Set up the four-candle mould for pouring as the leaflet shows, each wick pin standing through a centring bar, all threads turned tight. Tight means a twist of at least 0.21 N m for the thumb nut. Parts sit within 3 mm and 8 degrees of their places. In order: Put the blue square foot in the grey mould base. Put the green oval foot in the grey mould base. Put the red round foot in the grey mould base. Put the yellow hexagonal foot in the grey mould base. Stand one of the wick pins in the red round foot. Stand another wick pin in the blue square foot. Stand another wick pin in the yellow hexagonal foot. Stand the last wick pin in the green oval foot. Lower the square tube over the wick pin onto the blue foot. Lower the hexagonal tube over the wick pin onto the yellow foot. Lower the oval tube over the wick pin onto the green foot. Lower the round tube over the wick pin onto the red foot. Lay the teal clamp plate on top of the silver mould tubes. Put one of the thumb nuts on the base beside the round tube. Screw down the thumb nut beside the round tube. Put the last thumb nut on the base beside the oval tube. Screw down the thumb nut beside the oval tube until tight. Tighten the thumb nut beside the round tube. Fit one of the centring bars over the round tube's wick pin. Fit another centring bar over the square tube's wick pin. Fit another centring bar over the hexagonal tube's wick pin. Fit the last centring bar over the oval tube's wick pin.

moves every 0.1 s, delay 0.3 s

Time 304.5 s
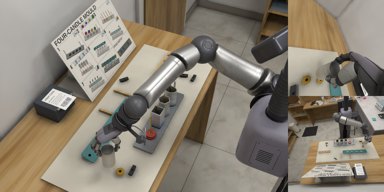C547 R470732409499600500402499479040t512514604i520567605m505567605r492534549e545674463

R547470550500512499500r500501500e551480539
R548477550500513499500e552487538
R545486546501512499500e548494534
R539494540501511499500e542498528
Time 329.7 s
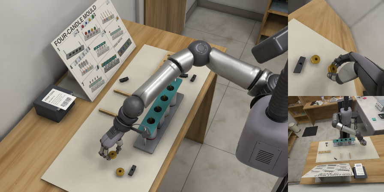C547 R473751418500600500423500436022t513523604i520557605m505557605r492534549e546690478

R534469519499440500500e500513503
R534469519499441499500e497506496
R533470518500442499500r499501500e492501489
R530472516500446499500
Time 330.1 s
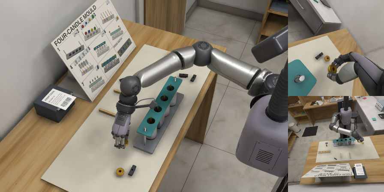C547 R482742424499600501471500404022t513523604i520557605m505557605r492535547e549696484

R526476514500452499500
R521481512501462499500
R517487509501470499500
R512497506501480499500
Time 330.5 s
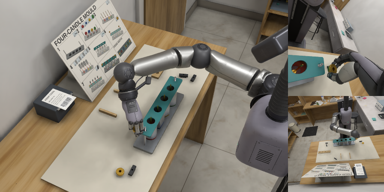C547 R493731431499600499542500409022t513523604i520557605m505557605r491536547e547697481

R508506503501488500500
R504509501
hold
hold
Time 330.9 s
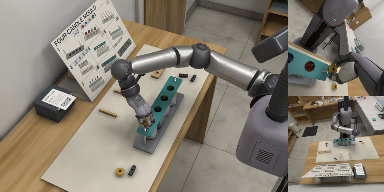C547 R498729433500600499565500424022t513523604i520557605m505557605r491536547e546695479

R501500499500500499500
hold
hold
R500505499
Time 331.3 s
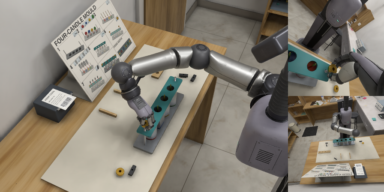C547 R498731434500600500567500426022t513523604i520557605m505557605r491536547e546696480

R500510499
R500514499
R501514499
R501510499
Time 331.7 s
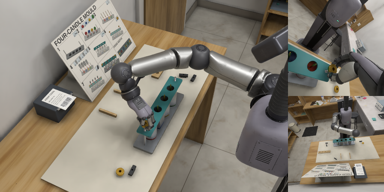C547 R498732434500600500567500426022t513523604i520557605m505557605r491536547e546696480

hold
hold
hold
R500501500500523501500e512505519
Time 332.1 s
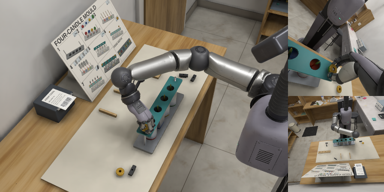C547 R498736433500600500567499426022t513523604i520557605m505557605r491536547e546698480

R501501500501546501500
R501501500500564500500
R501501500500569500500e542493545
R501501500499570500500
R501501500499569500500e540481531
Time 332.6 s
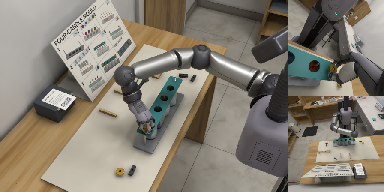C547 R498736433499600500550501414022t513523604i520557605m505557605r491536547e549699485

R501501500499566500500t504524491
R501501499499563500500e525467510
R501501499499559501500
R502501499499556501500e508466493
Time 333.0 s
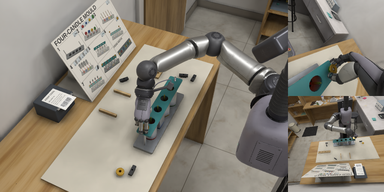C547 R499737434500600501472501404022t512523604i520557605m505557605r491536547e563694498

R502501499499556501500
R501501498500559500500e488473479
R501501498500564500500
R501501498500568500500e470479462
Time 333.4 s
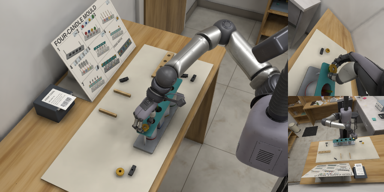C547 R499737434500600501416500446022t512523604i520557605m505557605r491536547e570683500

R500501498500570501500
R500501498501570501500
R500501498501570501500e465494448
R500501498501570500500
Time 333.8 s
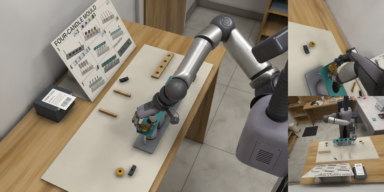C547 R499737433501600500401501515022t512523604i520557605m505557605r491536547e564674491

R500501498501570499500e474498447
R500501498501566499500e483490444
R500500498501547500500
R500500498501525501500
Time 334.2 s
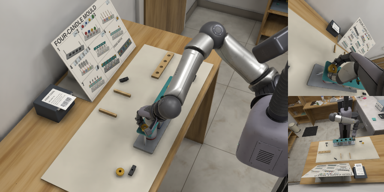C547 R499737433500600499444500583022t512523604i520557605m505557605r491536547e552670474

R501500499
R501500499500502500500
Rt505524492
Rt503518494i499490497m499491497
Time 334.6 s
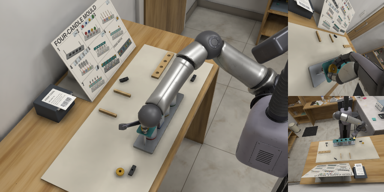C547 R499737433500600500501500600022t513523604i520557605m505557605r491536547e548668460

R500501499t501506498i499497499m500497499
R500501499500495500500t499499500i500501500m500501500
R500501500500474500500t499498500i500502500m501502500
R500500500500451500500t499497500i500503500m500503500
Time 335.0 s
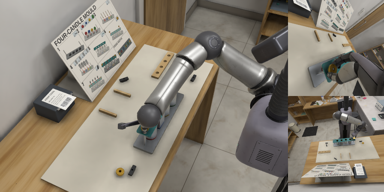C547 R499737433500600500503500600022t514523604i520557605m505557605r491536547e548668460

R500500500500434500500t500497500i500503500m500503500e525486538
R501498500500428500500t500497500i500502500
R501498500500426500500t500497500i499500500m500501500r500499501e531500555
R501498500500426500500r500499504
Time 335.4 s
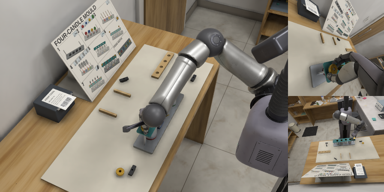C547 R498737433500600500468500595028t513520604i520561605m505560605r491536547e553664466

R501499499499426500500e533518557
R501500499499428500500r501499505
R500499500499433501500i500501500r501499504
R499499500499440501500r500499504e516529532
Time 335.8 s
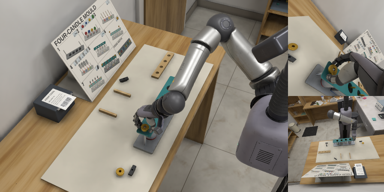C547 R499737433501600500407501536032t513517604i520561605m505562605r491535550e563665484

R499498500499445501500
R499499500499447501500r500500501e499544521
R499499500500446501500
R499500500500442500500e482549505
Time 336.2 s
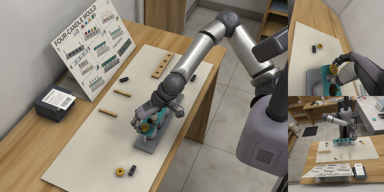C547 R499737433501600501405501468033t513516604i519562605m505562605r492534554e570672494

R500499500500436500500
R500500499499431500500
R500499499499427500500
R500499498499426500500e456517458
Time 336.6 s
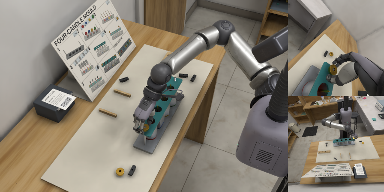C547 R499737433500600501443501418033t513516604i520562605m505562605r492534555e568686499

R500499498500426500500
R501499498500443500500
R501499498500467500500
hold
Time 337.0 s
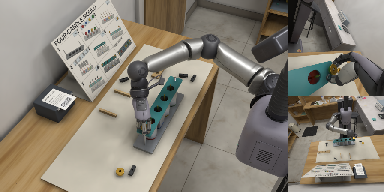C547 R499736434500600500523500403033t513516604i520562605m505562605r492534555e555696491

hold
hold
hold
hold
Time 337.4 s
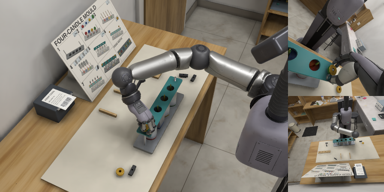C547 R499736433501600499567499426033t513516604i520562605m505562605r492534555e547697481

hold
R500500499
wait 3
Rt500504500i500496500m500496500
R501499499500505501500
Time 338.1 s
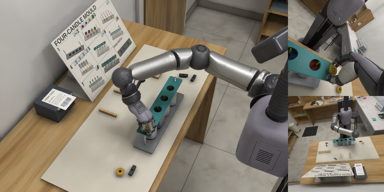C547 R499737433500600500567499426033t513516604i520562605m505562605r492534555e546697480

R501499499501525501500t500504500i500496500m500496500
R501499499501547500500t500499500i500496500m500497500e526498535
R501499500500563500500t501506499i500498500m500498499
R501499500499569500500t502518495i499493498m500493497r500500498e541493543
R501499499499571501500t503529490i499488496m500488495
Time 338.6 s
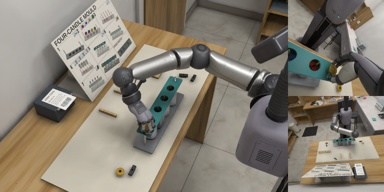C547 R498737433500600501555501417027t512519604i520558605m505558605r492534555e550696485

R501499498499570501500t503528489i498486495m499486494r500500497
R501498498499567501500i498485495m499485494e532462514
R501498497498563501500t504526491i498486496m499486495r500500498e524450499
R500498497498558501500t504524492m500487496r500500498
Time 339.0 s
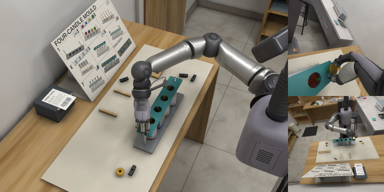C547 R499737434500600501488501401023t512522604i520557605m505557604r492534554e561694496

R500498498499555501500t504521493i499489497m500489496r500500498
R500499498499554500500t504518495i499492498m500492497r500500498
R500499498500555500500t504514497i499494499m500494498r500500498
R500499498500560500500t503511497i499495499m500495498r500501498
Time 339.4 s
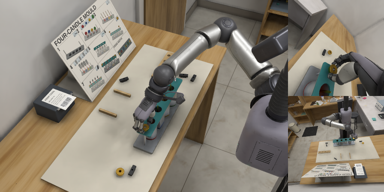C547 R499737433500600501418500443022t511522604i520556605m505556605r492534551e570674496

R500499498500565500500t503510498e477475454
R499499498501569501500t503509498r500501499
R499499499501571501500t503510498m500493498r500501499e470490446
R499499499501572500500t503512497i499493498
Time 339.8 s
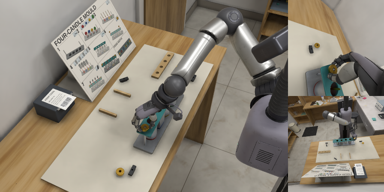C547 R499737433501600500400501496023t512522604i520557605m505557605r492534549e568663487

R500499499501572500500t503514496r500501499e470506449
R500499498501572499500
R500499498501570499500e473518461
R500499498501552499500t503515496
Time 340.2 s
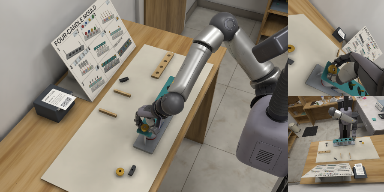C547 R498737433500600499429501570023t512520604i520557605m505556605r492536547e559659469

R501499498501529500500t504515496i499493498m500493497
Rt504515496
hold
Rt503516496
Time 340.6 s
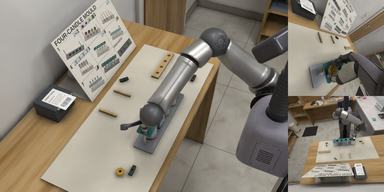C547 R498737433500600500501500600023t512521604i520557605m505557605r492536547e550663456

R500499498500499499500t502511497i499494498m500495498
R500499499500482499500t501505499i500498499m500498499
R500499499500459500500t500499500i500501500m500501500e514488520
R500499499499441500500t500498500i500501500m500501500
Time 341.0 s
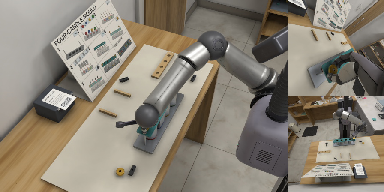C547 R499737433499600501510500600023t512521604i520557605m505556605r492536547e549664454

R501499499500433500500t500497500i500503500m500502500e525488541
R501499499500431500500t500497500i500503500m500502500
R501499499500430500500e528500552
R501499499500431500500m500502500r500499502
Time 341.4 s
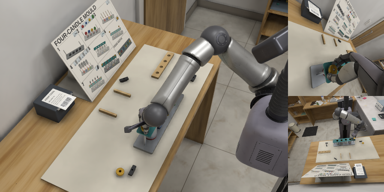C547 R498737433500600500473500596026t513520604i520558605m504558605r492536547e553661459

R502500499500431500500m501502500r500498505e528516555
R502500499500434500500i500501500r500498506
R501500500500439500500r500499505
R500500501499443500500r500500504e514529536
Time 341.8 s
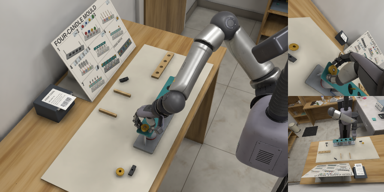C547 R498737433500600500411500545031t513517604i520561605m504560605r492536547e562659476

R499500500499446500500
R499500500499447500500e499549530
R499500500500446501500
R500500501500445501500
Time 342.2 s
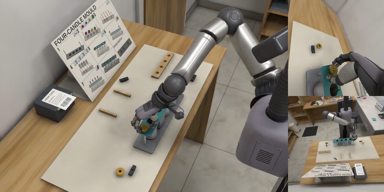C547 R499737433501600501404501472032t513517604i520562605m505562605r492534554e570666490

R500500500500440501500e478546501
R500499499500436500500
R500500498499432500500
R500499499499430500500e459521466
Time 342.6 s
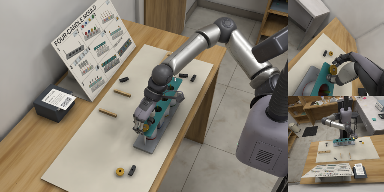C547 R499737433500600501439501421033t513517604i520562605m505562605r492534555e568683499

R501500499499429500500
R501499499500430500500
R501499498500446500500e470503459
R500499498501469500500
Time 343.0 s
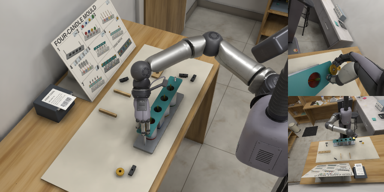C547 R499737433500600500512500401033t513517604i520562605m505562605r492534555e557694493

hold
hold
hold
Rt500501500i500499500m500498500
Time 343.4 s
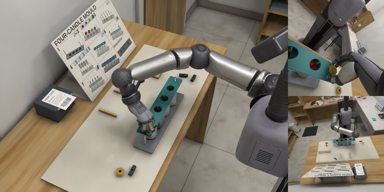C547 R499737433501600499572499430033t513517604i520562605m505562605r492534555e546696479

R500500499500506501500t500504500i500496500m500495500
R501500499500525501500
R501500500500548500500t500504500i500496500m500496500e526498537
R501499500500564500500t500501500i500501500m500499500
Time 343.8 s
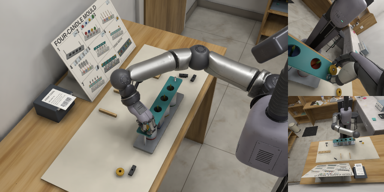C547 R499737433500600500572500431031t513517604i520562605m505561605r492534555e546696479

R501499500500570500500t501512497i499496499m500495498r500500499e542491545
R501498499500571500500t503523492i499490497m499489495r500500497
R501499498499571500500t504528489i498486496m499485493e540474528
R501498498499568501500t504525491i498488497m499486494
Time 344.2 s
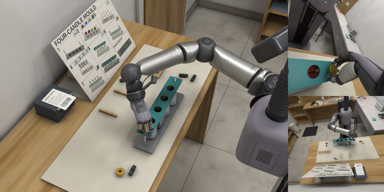C547 R499737433500600501526501403026t512519604i520559605m505558606r492534555e552695488

R501498497499563501500i498487496m500485494r500500498
R500498497499557501500t503523492i499488497m500487495r500500498
R500498498499554501500t503521493i499490497m500488496r500500498e511444476
R500498498499552501500t503518494i499492498m500491497r500500498
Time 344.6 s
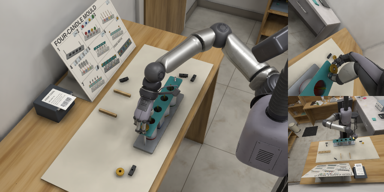C547 R499737434500600502447501415022t512523604i520557605m504557604r492534552e566686498

R500498498499552501500t502514496i499494499m500492498r500500498
R500498498500556500500t502512497i499495499m500493498r500501498
R499498498500563500500t503510498i499495499m500493498
R499499498501569500500t503509498i499496499r500501499
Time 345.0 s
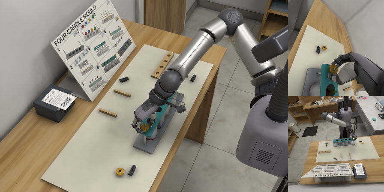C547 R499737433500600500404500471022t512522604i520557605m505557605r492534549e570664489

R499499499501571501500r500501499
R500499499501572501500e472493442
R500498499501572500500t502512497i499495499
R500499499501572500500m500493497e470512452
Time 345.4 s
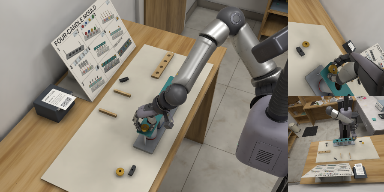C547 R499737433501600499411501546023t512521604i520557605m505557605r492536548e564655471

R500499499501571499500
R500499498501555499500
R501498498501532499500t503513497
hold
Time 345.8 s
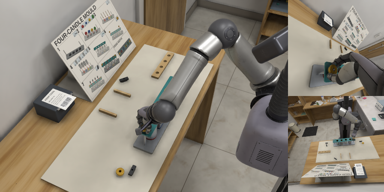C547 R498737433499600499465501594023t512521604i520557605m505556605r492536547e557656458

hold
Rt502509498i499497499m500494498
Rt502508498m500495498
hold
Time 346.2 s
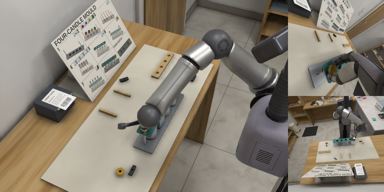C547 R498737433500600500503500600023t512521604i520557605m505557605r492536547e552660450

hold
Rt502510498i500495499m500494498
Rt502511498m500493498
hold
Rt501510498
R500498499t501509498
Rt501508498m500494498
R500498499500494500500t501505499i499497499m500496498e502499505
R500498499500474500500t500501500i500499500m500499500
R500498499500452500500t500499500i500501500m500501500e517486527
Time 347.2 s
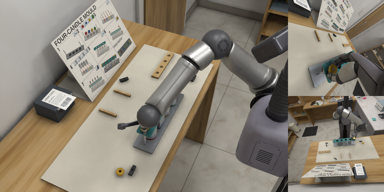C547 R499737433500600500502500600023t512522604i520558605m505557606r492536547e552660450

R501498499500437500500t500498500i500503500m500502500
R501499499500432500500t500497500i500504500m500503500e526488545
R502499499500431500500t500497500m500503500
R502500499500432500500m500503500e527504555
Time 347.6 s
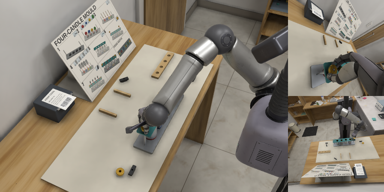C547 R498737433500600500469500595026t513520605i520558605m504559606r492536547e554658454

R502500500500432500500r500499504
R501500500500433500500m501500499r500498505
R501500500499438500500r500498506
R500500500499444500500r500499504e513527541
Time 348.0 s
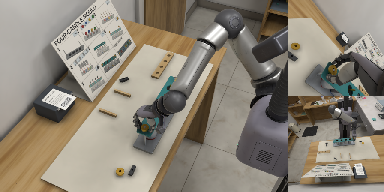C547 R499737433500600500409500542033t513517605i520562605m504562606r492536547e563655470

R500499500499449501500r500500503
R499499500500450501500e500548538
R499499500500449501500
R500500501500447500500
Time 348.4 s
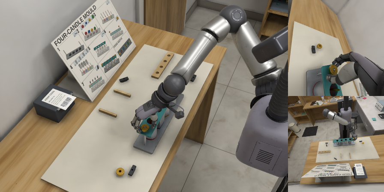C547 R499737433501600500404501471033t513517605i520562605m505562605r492534554e570661486

R500500501500444500500
R500500500500439500500e475547499
R500500498500435500500
R500500498499432500500
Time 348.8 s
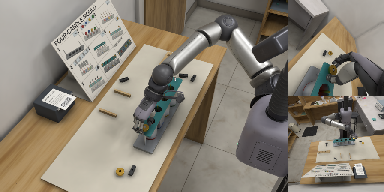C547 R499737433500600500437501422033t513517605i520562605m505562605r492534555e569678497

R500500498499431500500
R501499498499430500500e459514456
R501499499500434501500
R501499499500453500500
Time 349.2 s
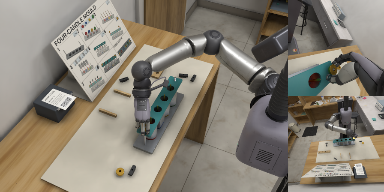C547 R499737434500600500508500400033t513517605i520562605m505562605r492534555e559691494

hold
hold
hold
hold
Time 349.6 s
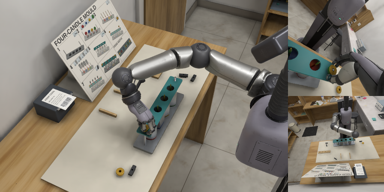C547 R499737433500600499570499429033t513517605i520562605m505562605r492534555e547695481

hold
hold
R500500499
R500501499
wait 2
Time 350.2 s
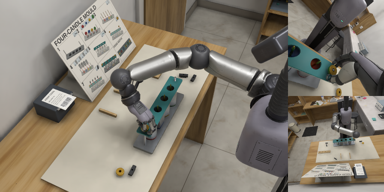C547 R499737433501600499572499431033t513517605i520562605m505562605r492534555e546695479

hold
Rt500505500i500496500m500496500
R501499499500505501500i500495500m500495500
R501499499501525501500t500505500i500495500
R501499499501548500500t500503499i500499500m500499500e527498537
